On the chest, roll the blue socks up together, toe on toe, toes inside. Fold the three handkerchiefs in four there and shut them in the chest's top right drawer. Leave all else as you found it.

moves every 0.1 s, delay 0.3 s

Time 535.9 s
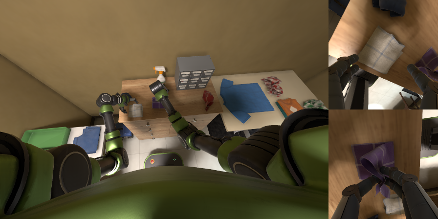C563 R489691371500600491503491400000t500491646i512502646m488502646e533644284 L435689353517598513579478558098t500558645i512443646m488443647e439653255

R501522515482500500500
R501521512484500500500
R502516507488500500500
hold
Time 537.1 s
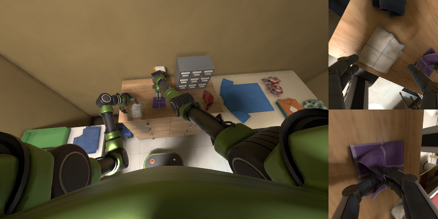C563 R488704380501588453503453412000t500491646i512502646m488502646e523618316 L435689353517598513579478558098t500558645i512443646m488443647e439653255

R502498497
hold
hold
hold
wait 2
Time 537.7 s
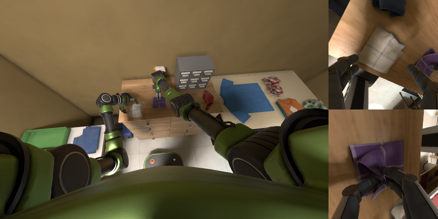C563 R489704379501588453503453412000t500491646i512502646m488502646e523619315 L435689353517598513579478558098t500558645i512443646m488443647e439653254

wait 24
R501499499
R501501503504500500500t500519490i500487493m500487493
R502503506508500500500t500506496i500501498m500501498
R502504507512500501500t500492499i500515500m500514500
R502503505514500501500t500487500i500518500m500518500
R501501506516500501500t500486501i500518501m500518501
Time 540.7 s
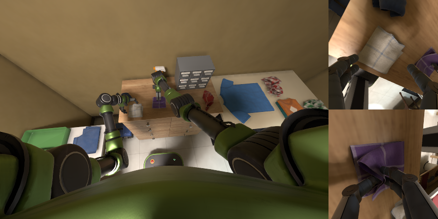C563 R489704380501588453503453412000t500491646i512502646m488502646e523619315 L435689353517598513579478558098t500558645i512443646m488443647e439653254

R501500506518500501500t500493501i500509501m500510501
R500499507519500500500m500503500
R501498508519500500500
R500497510519500501500i500499500
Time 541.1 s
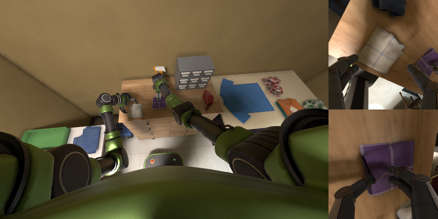C563 R489705382500594466503466406020t500480645i512518646m488517646e525627308 L435689353517598513579478558098t500558645i512443646m488443647e439653254

R501496511519500501500
R500496511518500501500
R500496511517500501500
R500495511516500501500
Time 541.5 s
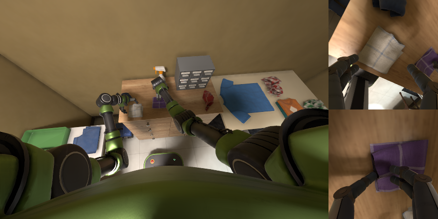C563 R489705387500599488503488401025t500478645i512521647m488520646e528634300 L435689353517598513579478558098t500558645i512443646m488443647e439653255

R501494511514500500500
R501491510512500500500
R500487509509500500500
R500478507506500500500
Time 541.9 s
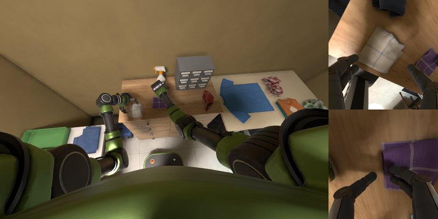C563 R489704391499600507503507400025t500478646i512520647m488520646e530639294 L435689353517598513579478558098t500558645i512443646m488443647e439653255

R501469504
R502461499499502500500
R503459494497503500500
R502468493496503500500
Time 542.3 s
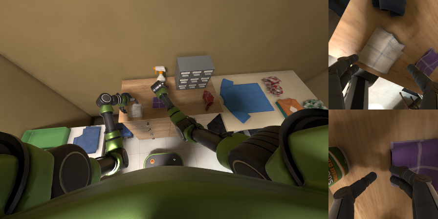C563 R489699394499599516503516401025t500478646i512520647m488520646e531640292 L435689353517598513579478558098t500558645i512443646m488443647e439653255

hold
R501493497499501500500
hold
hold
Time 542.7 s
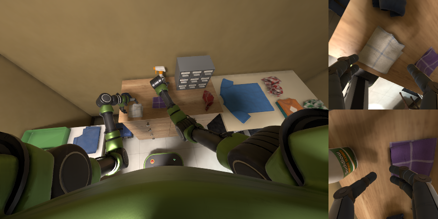C563 R489689393500599515500515401025t500478646i512520647m488520646e531640292 L435689353517598513579478558098t500558645i512443646m488443647e439653255

R501499499
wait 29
R511494486500501500500t500494500i500506500m500506500
R521488474t500486500i500515500m500514500
R532484463500502500500t500478500i500522500m500522500
R539483460500502500500t500475500i500526500m500526500
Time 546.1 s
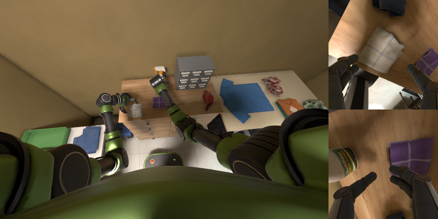C563 R489687393500599514500514401025t500478646i512520647m488520646e530640292 L435689353517598513579478558098t500558645i512443646m488443647e439653255

R544485464500503500500t500480500i500520500m500521500
R548487471m500512500
R552490480499502500500
R558492486
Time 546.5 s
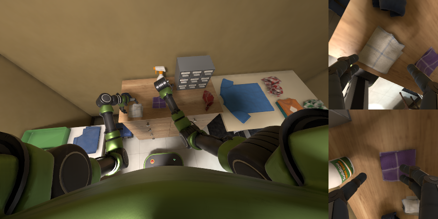C563 R498683382500599514498514401074t500454646i512545647m488545647e536646283 L435689353518598513579478558098t500558645i512443646m488443647e439653255

R563494489498502500500
R567495490
R571495491498502500500
R573496492
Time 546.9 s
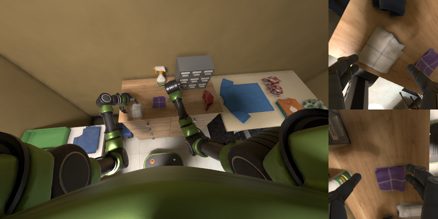C563 R515680376500599513496513401089t500446646i512552647m488552647e543650274 L435689353518598513579478558098t500558645i512443646m488443647e439653255

R574496493499502500500
R562498494
R540498496
R519499498499501499500
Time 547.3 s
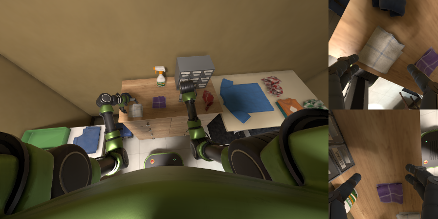C563 R537678373500599511494511401090t500446646i512552647m488552647e550652269 L435689353517598513579478558098t500558645i512443646m488443647e439653255

hold
R501499499
hold
hold
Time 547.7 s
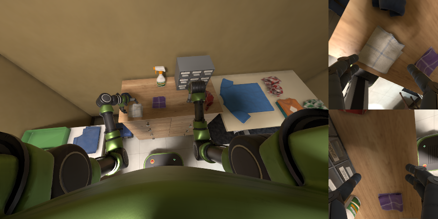C563 R549678372500599511492511401090t500446646i512552647m488552647e552652267 L434689353517598513579478558098t500558645i512443646m488443647e439653255

hold
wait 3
R509500500500504500500
R519500500500509500500
R530501501499514501500
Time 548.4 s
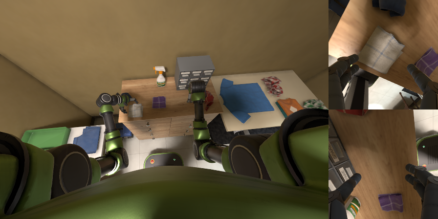C563 R550678372501599510492510401090t500446646i512552647m488552647e553652267 L434689353517598513579478558098t500558645i512443646m488443647e439653255

R536501502499517501500
R541501504499519500500
R544501505499520500500
R548501506499520500500
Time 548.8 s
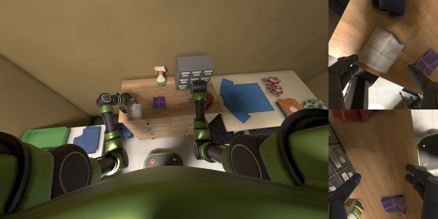C563 R554678373501599510485510402090t500446646i512552647m488552647e553652268 L435689353517598513579478558098t500558645i512443646m488443647e439653255

R550501506498520500500
R553502507498520500500
R554501508498519500500
R555502509498518501500
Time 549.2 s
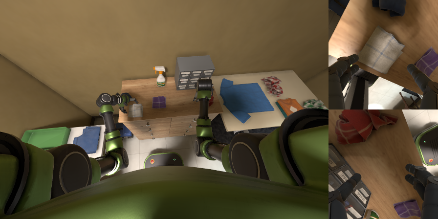C563 R567679374502600508465508407090t500446646i512552647m488552647e555651271 L434689353517598513579478558098t500558645i512443646m488443647e439653255

R555501509498516501500
R553502510499515501500
R549502509499513500500
R535501506499509500500
